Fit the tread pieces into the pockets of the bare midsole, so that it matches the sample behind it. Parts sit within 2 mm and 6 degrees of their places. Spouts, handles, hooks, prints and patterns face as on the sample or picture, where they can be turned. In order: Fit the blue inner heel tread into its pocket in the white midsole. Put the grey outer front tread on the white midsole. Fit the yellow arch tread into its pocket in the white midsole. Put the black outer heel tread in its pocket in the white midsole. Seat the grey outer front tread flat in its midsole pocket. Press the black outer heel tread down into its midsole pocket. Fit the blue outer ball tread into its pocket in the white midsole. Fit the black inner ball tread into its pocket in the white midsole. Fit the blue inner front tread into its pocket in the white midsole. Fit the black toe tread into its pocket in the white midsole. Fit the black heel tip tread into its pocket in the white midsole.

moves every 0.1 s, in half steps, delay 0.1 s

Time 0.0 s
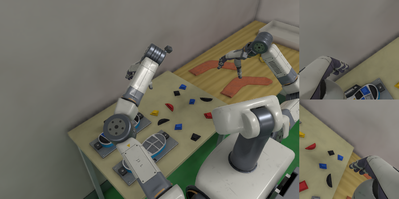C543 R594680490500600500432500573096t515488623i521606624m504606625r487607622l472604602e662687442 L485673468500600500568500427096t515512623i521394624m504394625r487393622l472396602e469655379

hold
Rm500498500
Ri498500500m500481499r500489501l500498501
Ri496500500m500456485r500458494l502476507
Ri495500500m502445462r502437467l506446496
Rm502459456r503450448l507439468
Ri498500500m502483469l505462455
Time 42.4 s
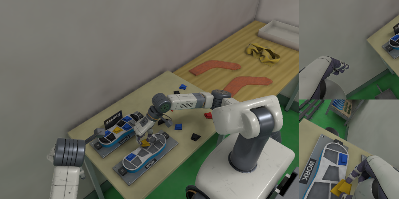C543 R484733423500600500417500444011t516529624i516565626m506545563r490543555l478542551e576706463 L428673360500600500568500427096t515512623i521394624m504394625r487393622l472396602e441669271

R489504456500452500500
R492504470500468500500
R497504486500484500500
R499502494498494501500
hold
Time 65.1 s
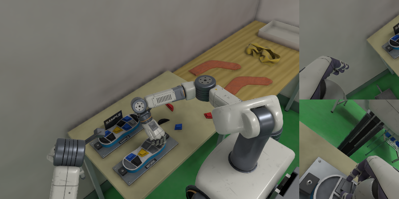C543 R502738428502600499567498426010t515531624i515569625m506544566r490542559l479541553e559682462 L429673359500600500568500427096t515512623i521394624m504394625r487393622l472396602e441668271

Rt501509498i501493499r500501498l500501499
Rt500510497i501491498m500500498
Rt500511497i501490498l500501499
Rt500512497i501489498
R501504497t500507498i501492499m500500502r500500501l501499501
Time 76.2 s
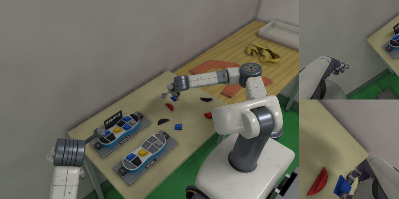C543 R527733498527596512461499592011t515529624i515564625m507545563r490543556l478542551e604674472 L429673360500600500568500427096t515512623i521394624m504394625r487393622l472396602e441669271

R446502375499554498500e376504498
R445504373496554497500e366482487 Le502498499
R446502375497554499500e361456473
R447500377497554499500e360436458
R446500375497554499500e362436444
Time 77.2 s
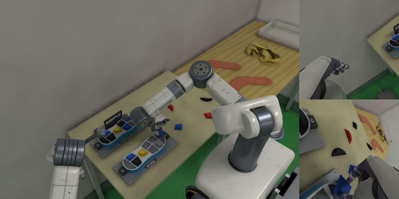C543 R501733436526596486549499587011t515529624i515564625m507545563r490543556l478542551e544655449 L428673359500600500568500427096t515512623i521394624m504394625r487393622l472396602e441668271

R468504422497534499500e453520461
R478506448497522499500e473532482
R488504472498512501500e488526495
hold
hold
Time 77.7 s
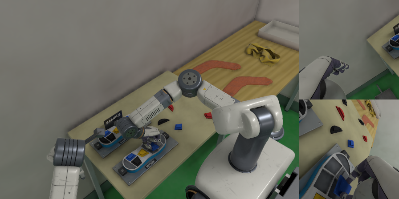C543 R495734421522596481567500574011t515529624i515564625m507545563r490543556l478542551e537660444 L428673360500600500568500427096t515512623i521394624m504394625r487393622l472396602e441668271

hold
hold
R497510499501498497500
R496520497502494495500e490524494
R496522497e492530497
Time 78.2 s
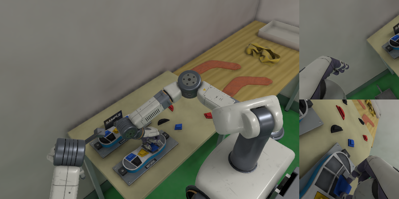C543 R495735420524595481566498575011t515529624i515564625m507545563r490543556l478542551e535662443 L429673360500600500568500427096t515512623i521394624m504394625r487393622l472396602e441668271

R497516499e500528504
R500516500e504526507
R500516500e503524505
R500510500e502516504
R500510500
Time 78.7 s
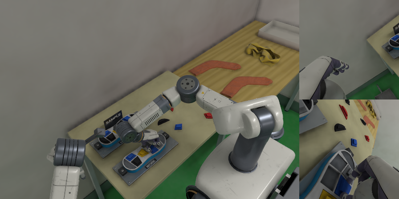C543 R494738420524595482566498576010t514530624i515565625m507545563r490543556l478542551e535668444 L429673359500600500568500427096t515512623i521394624m504394625r487393622l472396602e441668271

hold
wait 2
R500504500t500506499i501493498
R500498500503498501500t500501500i500501500e501506502
R502486499507498505500t500498500i500502500e503484501
R504474498514498511500t500496500i500504500e507462501
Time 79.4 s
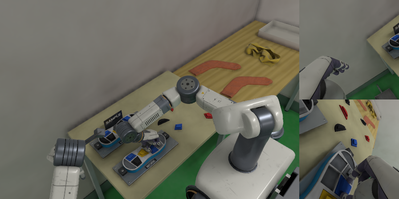C543 R494738420523596483565498576012t514529624i515566626m507545563r490543556l478542551e536668444 L428673360500600500568500427096t515512623i521394624m504394625r487393622l472396602e441668271

R511476504522500521500t500496500e508440498
R518488509528498524500m500499504r500499502l500499501e511430495
R524500517525498523500t501498500i500501500m500498507r500498506l501498505e515428495
R524504521520498517500m499498507r500499504l500498504e512432487
R517508516512500510500m499500503r500497504l501498504e505456488
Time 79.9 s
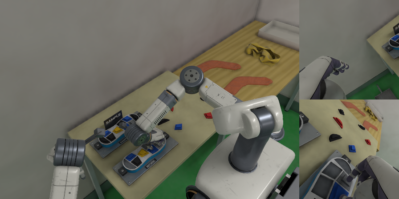C543 R498735424505600503565494576017t515525624i515570625m507543569r490541560l478540555e539651443 L429673360500600500568500427096t515512623i521394624m504394625r487393622l472396602e441668271

R508512507m500500502r500498504l501498503e498476487
R503516501m500500502e493496490
R500518500m500500502l500500502e494498492
R501518502m500500502r500501501
Rm500501502r500501501
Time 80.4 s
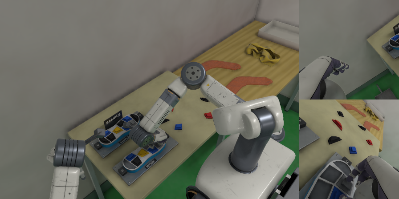C543 R499736425502600505565495576017t515525624i515570625m506543572r490540564l479538558e538647441 L429673359500600500568500427096t515512623i521394624m504394625r487393622l472396602e441668271

Rt500499501l500501501
hold
hold
R502500504t500494501i500505500r500500501e501512506
R503484510500498496500t500493501e511502513
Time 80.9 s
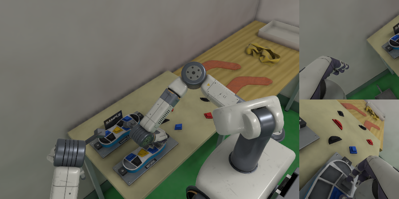C543 R499736425503600504565495576019t515523624i515571625m506544574r490540565l478539559e539647441 L429673359500600500568500427096t515512623i521394624m504394625r487393622l472396602e441668271

R508476530501494497500t499493501m500500501
R517474547500490500500t500498500i500501500
R529482575500482500500t500501500e557490547
R534492599500476500500t500502499
R541500618498474501500
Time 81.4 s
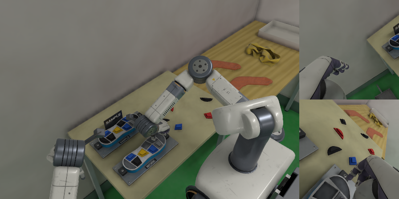C543 R504731439503600504555495583026t515519625i515575625m506544574r490540566l478539559e550645451 L428673359500600500568500427096t515512623i521394624m504394625r487393622l472396602e441668271

R543500626498472501500
R545498630498470501500
R546498627500468500500e611512552
R546500627498470501500e617530551
R544502628498470501500e618540544
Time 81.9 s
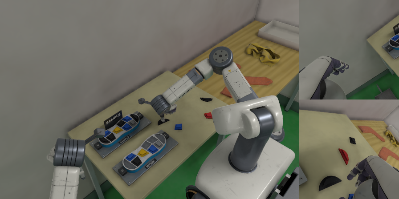C543 R515731471501600503532497595025t515519624i515575625m506544574r490540566l478539559e577647465 L428673359500600500568500427096t515512623i521394624m504394625r487393622l472396602e441668271

R544502628499470503500e615538532
R545500630501470502500e608544524
R545498630500470500500e597536514
R545502630500470500500e581530506
R542510629498470501500e569536503
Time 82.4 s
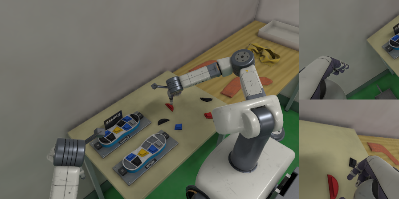C543 R526731503501600501507499600025t515519624i515575625m506544574r490540566l478539559e602656470 L429673360500600500568500427096t515512623i521394624m504394625r487393622l472396602e441668271

R542522624498472501500e557544503
R538536611499474503500e535540503
R531544594501478502500
R520542566501484502500
R511532539501492502500
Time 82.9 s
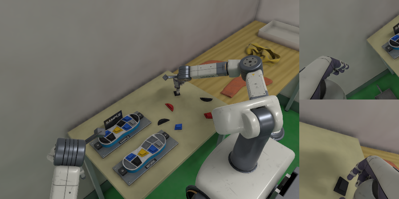C543 R535740529501600500486500599025t515519624i515575626m506544574r490540566l478539559e610665471 L429673360500600500568500427096t515512623i521394624m504394625r487393622l472396602e441668271

R503518519501496502500
hold
hold
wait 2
R499512498t500504500i500495500
R499522498
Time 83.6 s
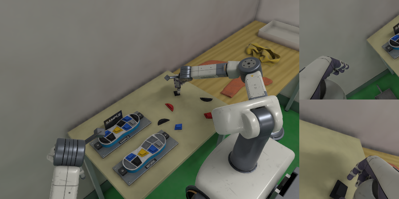C543 R535742531500600500484500599025t515519624i515574626m506544574r490540566l478539559e610666471 L428673360500600500568500427096t515512623i521394624m504394625r487393622l472396602e441668271

R500526500t500504500i500495500
R500520500t500504500i500494500
R500512500
R500506500t500504500i500494500
Rt500504500i500494500
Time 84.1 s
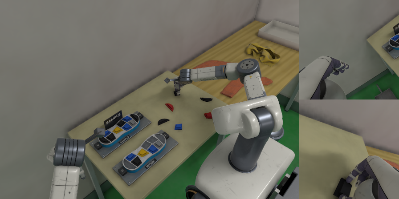C543 R535747531500600500485500599015t515525624i515566626m506544574r490540566l478539559e609668472 L428673360500600500568500427096t515512623i521394624m504394625r487393622l472396602e441668271

Rt500504500i500494500
Rt500501500i500497499
Rt500506499i501492498m500500499r500500499
Rt501511497i502488496m500500497r500500497l501500497
Rt501513496i502486495
Rm500500497r500500497
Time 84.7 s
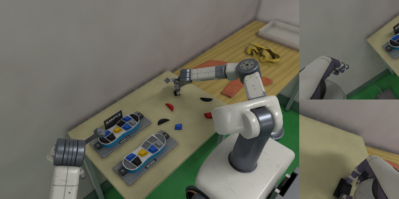C543 R535747531500600501484499599012t515527624i515564626m507544573r490540564l479539558e609668471 L428673360500600500568500427096t515512623i521394624m504394625r487393622l472396602e441668271

R500498496499498498500t501514496i503484495m500500497r500500497l501501498
R497486490499494498500t501513497m500500497l501501498
R488470477500484500500m500500497r500500497l500500498
R478452457500472500500m500500497l500500498e526476494
R469446433500458500500m500500497r500501497l500500498e530470492
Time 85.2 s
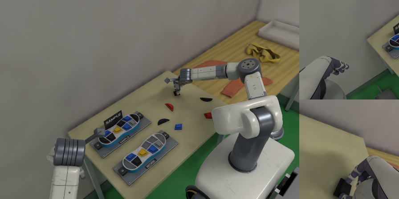C543 R534743528500600500477500597012t515527624i516563626m507544568r490540560l479540554e612666471 L428673360500600500568500427096t515512623i521394624m504394625r487393622l472396602e441668271

R459448413498444501500
R452460399498434501500m500500497l500501498
R449474394500430500500m500500497r499501498
R450490391500428500500e505492497
R449496394498428501500
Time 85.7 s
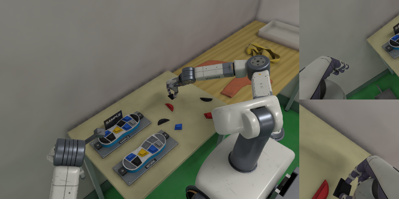C543 R523733505500600501432500574012t516527624i516563626m507544564r490541557l478541551e618662469 L429673360500600500568500427096t515512623i521394624m504394625r487393622l472396602e441668271

R447498390498428501500m500501499r500502499l500501499
R447502390498428501500
R447502390500428500500e465496506
R448502392500428500500
R447500390498428501500
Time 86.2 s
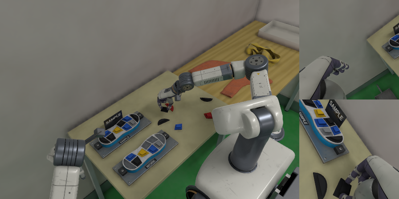C543 R510733477500600501402500520012t516527624i516563626m507545562r490543556l478542550e612661470 L429673360500600500568500427096t515512623i521394624m504394625r487393622l472396602e441668271

R448500392497428499500
R448500392498428501500
R447502390500428500500e422518506
R448502392500430500500e416520502
R448500392500428500500e407526497
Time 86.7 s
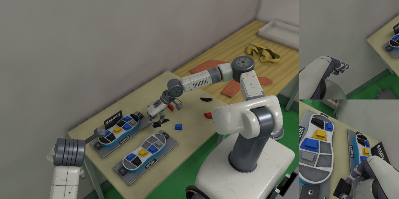C543 R497733450500600501409500459012t516527624i516563626m507545562r490543556l478542550e594665472 L429673360500600500568500427096t515512623i521394624m504394625r487393622l472396602e441668271

R452502401498434501500e411528493
R459502413498442501500
R469504433500456500500
R480504456500472500500
R488504477500484500500
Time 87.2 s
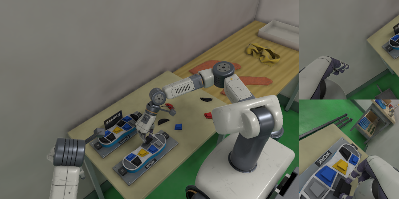C543 R487733428500600500439500421012t516527624i516563626m507545562r490543556l478542550e576671469 L428673360500600500568500427096t515512623i521394624m504394625r487393622l472396602e441668271

hold
hold
R501500502
hold
hold
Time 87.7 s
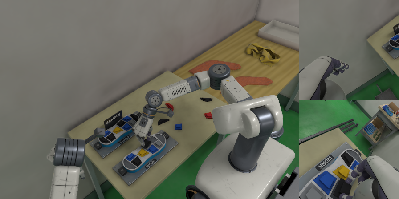C543 R486734426500600500443500418012t516527624i516563626m507545562r490543556l478542550e575671469 L428673360500600500568500427096t515512623i521394624m504394625r487393622l472396602e441668271

R501510502498502501500
R499518503496502500500
R499520503
R500516500
R500516500
R502516499
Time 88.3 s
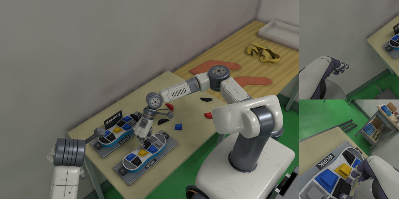C543 R486737426500600498442498419012t516527624i516563626m507545562r490543556l478542550e575675469 L428673360500600500568500427096t515512623i521394624m504394625r487393622l472396602e441668271

hold
hold
hold
R501504502t500507499i500492498
R504498503t499500500i500501500e504494503
R504486503498500501500t500497500i500502500e510488502
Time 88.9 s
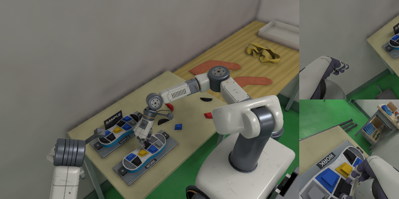C543 R486738427500600498442499419012t515527624i515564626m507545562r490543556l478542550e575675469 L429673359500600500568500427096t515512623i521394624m504394625r487393622l472396602e441668271

R501474502497500504500t500495500i500504500
R495478494497500504500t500495500i500504500
R489488483496500504500t500499500i500505500m500499503r500498502l500499502
R485502474m500498507r500499504l500499503
R482506473497500504500t500501500m500499508r500498507l501498506
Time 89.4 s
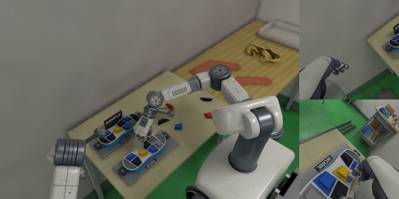C543 R485734425498600496442495419019t515523624i516570626m507544564r490542557l478541551e575674469 L429673360500600500568500427096t515512623i521394624m504394625r487393622l472396602e441669271

R487508482m500499507l501499503
R494512492i500500499m499500505r500500504
R499514498r500500502l501499503
R500518500r500500502
R500520500
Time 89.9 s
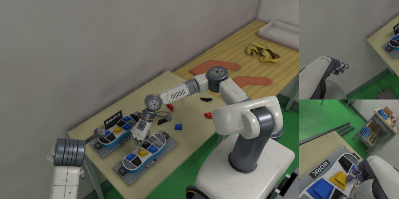C543 R483736422496600495442494419019t515523624i516571625m506543573r490541564l479539557e573675468 L429673359500600500568500427096t515512623i521394624m504394625r487393622l472396602e441668271

Rr500499501l500500501
Rr500499501l500500501
hold
hold
R504500503497502499500t500497501i499502501e508496503
R508484507497506499500m500500501e516486505
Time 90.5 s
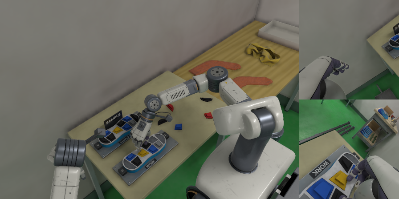C543 R483736422497600496442495419019t515523624i516571625m506543574r490540566l479539559e573674468 L429673359500600500568500427096t515512623i521394624m504394625r487393622l472396602e441668271

R523474520498516501500t501496501e541474511 Le498504501
R544474534501528502500t500499500e568468515
R571484556502544499500e603462518
R587490575501558497500e625458513
R602498587501568497500e640458503
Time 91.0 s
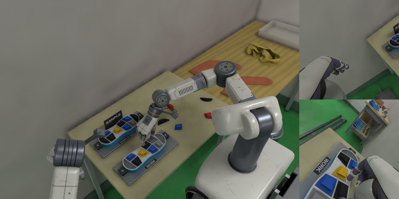C543 R493731430496600497424496435023t515520625i515573626m506543574r490540566l479539559e592666472 L428673359500600500568500427096t515512623i521394624m504394625r487393622l472396602e441669271

R608502591503574496500e641466492
R610510590502576495500e639482482
R607522587500574496500e626502475
R596538579500564496500
R579544568501554497500
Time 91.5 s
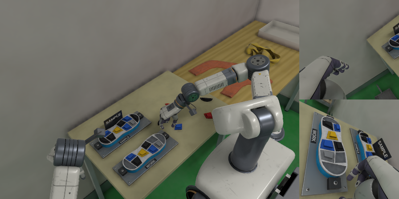C543 R520734453498600500400498492023t515520625i515573626m506543574r490540566l479539559e625664467 L429673359500600500568500427096t515512623i521394624m504394625r487393622l472396602e441669271

R556542548501538497500
R533532530501524497500
R513518513501512497500
R504508504
hold
